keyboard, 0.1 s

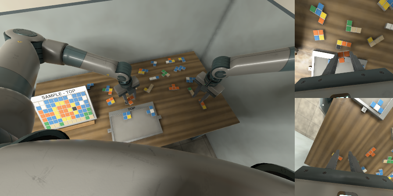R 296 639 340, 0 100 -1, -62 0 78, 38. L -107 689 365, 1 100 1, 81 -1 58, 48. Base. Head 9 62. Camera 770, 0 88 47, 100 0 0

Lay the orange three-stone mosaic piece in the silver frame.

R> d19 f4 w3 q8 L> d2 f1 s19 e3 x10
